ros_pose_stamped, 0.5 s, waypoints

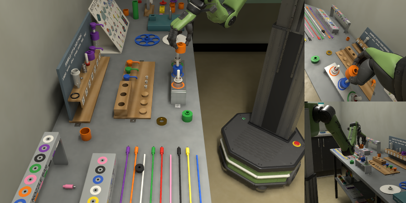R 551 -273 247, 0 0 -100, 90 -44 0, 36, tips 15 21 124, 24 72 125, 6 73 125, -10 42 56. Base. Camera 1479 427 857, -57 -54 -62, -67 74 -3
pose: {position: {x: 0.5508, y: -0.2731, z: 0.2467}, orientation: {x: -0.848, y: -0.530, z: 0.002, w: 0.001}}
gripper: {position: 0.0365}
thumb: {thumb_x: 0.0150, thumb_y: 0.0209, thumb_z: 0.1243}
index: {index_x: 0.0238, index_y: 0.0719, index_z: 0.1252}
middle: {middle_x: 0.0059, middle_y: 0.0729, middle_z: 0.1252}
ring: {ring_x: -0.0098, ring_y: 0.0425, ring_z: 0.0557}
base: {forward: 0.0000, left: 0.0000, turn_left: 0.000}

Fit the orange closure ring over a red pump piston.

pose: {position: {x: 0.6033, y: -0.2419, z: 0.1997}, orientation: {x: -0.801, y: -0.598, z: -0.002, w: 0.000}}
gripper: {position: 0.0219}
thumb: {thumb_x: 0.0162, thumb_y: 0.0385, thumb_z: 0.1204}
index: {index_x: 0.0226, index_y: 0.0633, index_z: 0.1234}
middle: {middle_x: 0.0059, middle_y: 0.0634, middle_z: 0.1222}
ring: {ring_x: -0.0098, ring_y: 0.0421, ring_z: 0.0559}
base: {forward: -0.0001, left: 0.0000, turn_left: 0.000}
